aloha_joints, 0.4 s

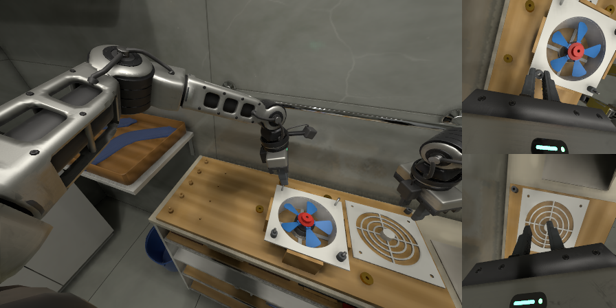R joints 98 45 -114 88 -101 77 -67, 522 -310 930, 13 -27 -95, -92 -39 -2, 30. L joints 100 17 -117 79 -65 52 149, 509 7 938, 4 -34 -94, -99 -12 0, 14. Torso joints 438. Base. Camera 120 30 1322, 73 27 -63, 35 -94 0
[1.744, 0.302, -2.035, 1.385, -1.127, 0.900, 2.593, 0.13, 1.711, 0.780, -1.989, 1.532, -1.760, 1.347, -1.170, 0.28, 0.438, 0.000, 0.000, 0.000]

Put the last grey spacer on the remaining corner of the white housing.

[1.741, 0.305, -2.034, 1.383, -1.126, 0.899, 2.587, 0.11, 1.658, 0.858, -2.020, 1.348, -1.811, 0.953, -2.050, 0.28, 0.438, 0.000, 0.000, 0.000]
